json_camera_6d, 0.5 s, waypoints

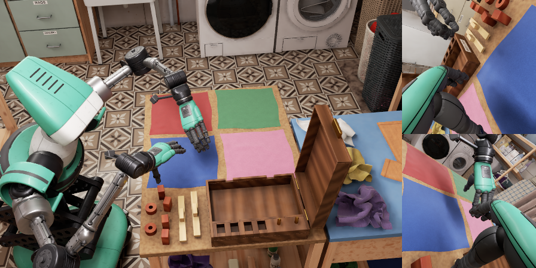R -112 99 1378, 27 52 81, 43 -82 38, 96, tips 15 -12 123, 21 106 124, 4 106 125, -13 107 122, -28 104 102. L -6 12 1512, 46 62 63, -5 -69 72, 96, tips 15 12 123, 21 -106 124, 4 -106 125, -13 -107 122, -28 -104 102. Base. Camera 1171, -4 -72 -70
{"right": {"position": [-0.112, 0.099, 1.378], "rotation": [-0.860, -0.245, 0.449, 0.431, -0.819, 0.379], "gripper": 0.096, "thumb": [0.015, -0.012, 0.123], "index": [0.021, 0.106, 0.124], "middle": [0.004, 0.106, 0.125], "ring": [-0.013, 0.107, 0.122], "little": [-0.028, 0.104, 0.102]}, "left": {"position": [-0.006, 0.012, 1.512], "rotation": [-0.886, 0.362, 0.289, -0.049, -0.695, 0.718], "gripper": 0.096, "thumb": [0.015, 0.012, 0.123], "index": [0.021, -0.106, 0.124], "middle": [0.004, -0.106, 0.125], "ring": [-0.013, -0.107, 0.122], "little": [-0.028, -0.104, 0.102]}, "base": [0.000, 0.000, 0.000]}

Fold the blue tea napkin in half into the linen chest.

{"right": {"position": [-0.141, 0.021, 1.505], "rotation": [-0.889, 0.335, 0.311, -0.023, -0.713, 0.701], "gripper": 0.096, "thumb": [0.015, -0.012, 0.123], "index": [0.021, 0.106, 0.124], "middle": [0.004, 0.106, 0.125], "ring": [-0.013, 0.107, 0.122], "little": [-0.028, 0.104, 0.102]}, "left": {"position": [-0.007, 0.012, 1.513], "rotation": [-0.887, 0.361, 0.289, -0.049, -0.694, 0.718], "gripper": 0.096, "thumb": [0.015, 0.012, 0.123], "index": [0.021, -0.106, 0.124], "middle": [0.004, -0.106, 0.125], "ring": [-0.013, -0.107, 0.122], "little": [-0.028, -0.104, 0.102]}, "base": [0.000, 0.000, 0.000]}
